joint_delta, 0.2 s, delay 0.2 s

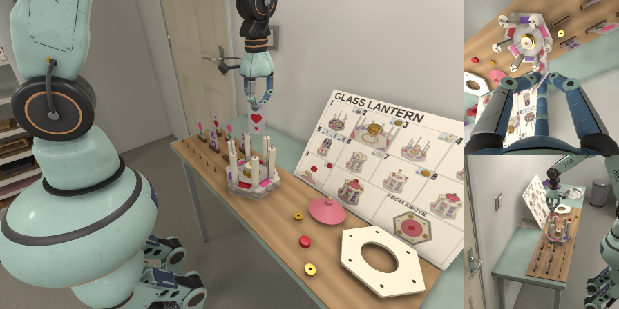R joints 9 14 111 2 49 -42, 423 -69 254, -1 0 -100, 85 52 -1, 0, tips 0 -9 146, 5 4 146, -5 4 146. Torso joints 285. Base. Camera 28 -536 513, 44 69 -58, 81 -58 -7

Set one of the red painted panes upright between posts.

R497515505496481507528t500524485i472483475m527483476
